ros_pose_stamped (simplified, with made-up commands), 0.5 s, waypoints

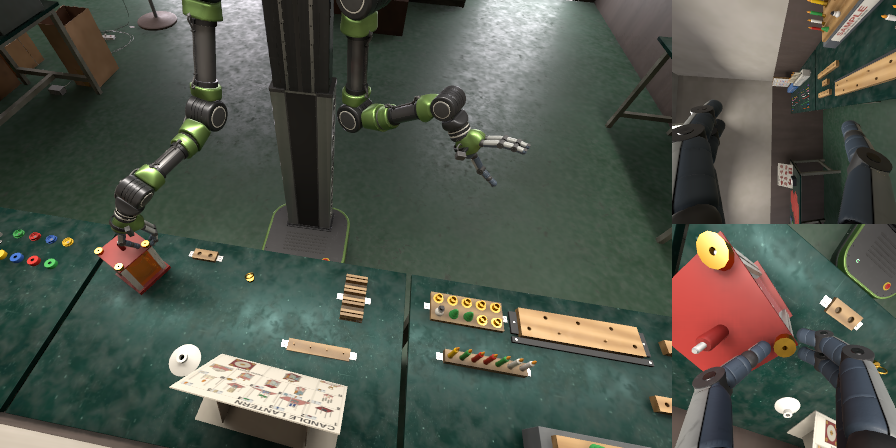R 556 -417 186, -2 0 -100, -60 80 2, 29, tips 0 -23 145, 12 22 146, -12 22 147. L 339 664 512, 49 86 -14, -7 -12 -99, 126, tips 0 75 145, 12 -74 147, -12 -74 147. Base. Camera 1081 280 1176, -58 -6 -81, -14 99 3
right_pose: {position: {x: 0.5564, y: -0.4165, z: 0.1861}, orientation: {x: 0.315, y: -0.949, z: -0.005, w: 0.009}}
right_gripper: {position: 0.0286}
right_thumb: {thumb_x: 0.0000, thumb_y: -0.0234, thumb_z: 0.1449}
right_index: {index_x: 0.0115, index_y: 0.0222, index_z: 0.1464}
right_middle: {middle_x: -0.0115, middle_y: 0.0224, middle_z: 0.1465}
left_pose: {position: {x: 0.3392, y: 0.6641, z: 0.5120}, orientation: {x: -0.730, y: 0.196, z: -0.167, w: 0.633}}
left_gripper: {position: 0.1261}
left_thumb: {thumb_x: 0.0000, thumb_y: 0.0752, thumb_z: 0.1454}
left_index: {index_x: 0.0115, index_y: -0.0741, index_z: 0.1465}
left_middle: {middle_x: -0.0115, middle_y: -0.0741, middle_z: 0.1465}
base: {forward: 0.0000, left: 0.0000, turn_left: 0.000}

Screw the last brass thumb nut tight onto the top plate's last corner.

right_pose: {position: {x: 0.5581, y: -0.4182, z: 0.1874}, orientation: {x: 0.401, y: -0.916, z: 0.002, w: 0.000}}
right_gripper: {position: 0.0281}
right_thumb: {thumb_x: 0.0000, thumb_y: -0.0226, thumb_z: 0.1450}
right_index: {index_x: 0.0115, index_y: 0.0207, index_z: 0.1464}
right_middle: {middle_x: -0.0115, middle_y: 0.0216, middle_z: 0.1464}
left_pose: {position: {x: 0.3395, y: 0.6640, z: 0.5120}, orientation: {x: -0.730, y: 0.196, z: -0.168, w: 0.633}}
base: {forward: 0.0001, left: 0.0000, turn_left: 0.000}
